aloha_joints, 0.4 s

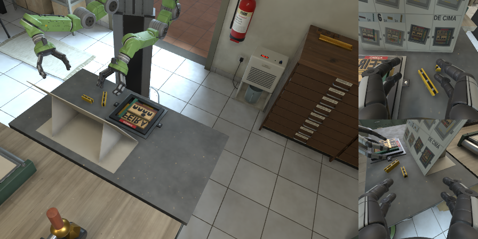R joints 42 -25 90 46 92 -115 60, 533 -338 123, 64 50 -59, 62 -79 0, 104, tips 18 -60 147, 18 60 147, -18 59 147, -18 -60 147. L joints -27 -23 82 50 20 -65 105, 611 -84 100, 70 -40 -60, -49 -87 0, 74, tips 18 45 147, 18 -45 147, -18 -45 146, -18 45 147. Torso joints 669. Base. Camera 1597 84 1007, -66 14 -74, 6 99 14
[-0.474, -0.396, 1.427, 0.875, 0.350, -1.142, 1.834, 0.59, 0.018, 0.045, 0.147, 0.018, -0.045, 0.147, -0.018, -0.045, 0.146, -0.018, 0.045, 0.147, 0.739, -0.442, 1.562, 0.796, 1.600, -2.015, 1.047, 0.82, 0.018, -0.060, 0.147, 0.018, 0.060, 0.147, -0.018, 0.059, 0.147, -0.018, -0.060, 0.147, 0.669, 0.000, 0.000, 0.000]

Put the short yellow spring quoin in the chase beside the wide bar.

[-0.661, -0.222, 1.321, 0.749, 0.148, -1.080, 2.034, 0.59, 0.018, 0.045, 0.147, 0.018, -0.045, 0.147, -0.018, -0.045, 0.146, -0.018, 0.045, 0.147, 0.869, -0.466, 1.612, 0.807, 1.601, -2.048, 1.091, 0.82, 0.018, -0.060, 0.147, 0.018, 0.060, 0.147, -0.018, 0.060, 0.147, -0.018, -0.060, 0.147, 0.669, 0.000, 0.000, 0.000]
